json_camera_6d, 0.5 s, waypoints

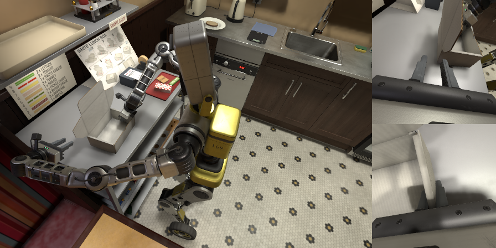R -363 -32 1199, -51 45 73, 30 -70 64, 9. L -540 83 939, 25 -33 91, 93 34 -13, 30. Base. Camera 938, 9 -65 -75
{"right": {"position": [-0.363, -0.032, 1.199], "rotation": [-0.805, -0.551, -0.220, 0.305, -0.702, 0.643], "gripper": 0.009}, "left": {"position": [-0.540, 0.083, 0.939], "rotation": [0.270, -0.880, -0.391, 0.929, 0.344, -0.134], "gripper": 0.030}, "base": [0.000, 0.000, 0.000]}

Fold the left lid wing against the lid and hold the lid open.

{"right": {"position": [-0.363, -0.032, 1.199], "rotation": [-0.803, -0.552, -0.223, 0.306, -0.704, 0.641], "gripper": 0.000}, "left": {"position": [-0.499, 0.052, 0.973], "rotation": [0.201, -0.883, -0.424, 0.949, 0.283, -0.139], "gripper": 0.039}, "base": [0.000, 0.000, 0.000]}
